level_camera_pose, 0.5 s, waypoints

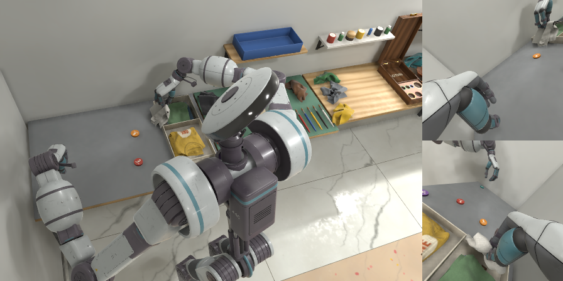R -101 1419 1333, -5 100 -2, -90 -6 -43, 0, tips 22 44 154, 29 63 155, 5 58 153. L -506 1388 895, -1 100 8, 21 8 -97, 30, tips 21 -33 153, 30 -83 155, 6 -83 154. Base. Camera 1531, 8 78 61, 99 -10 0
R475855583495600498410494457000t500500500i500500500m500500500 L374847474499600508521508403030t500500500i500500500m500500500 B500500500

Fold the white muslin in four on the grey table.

R488861590484599494409483462000t504535484i500477489m501492496 Li500501500
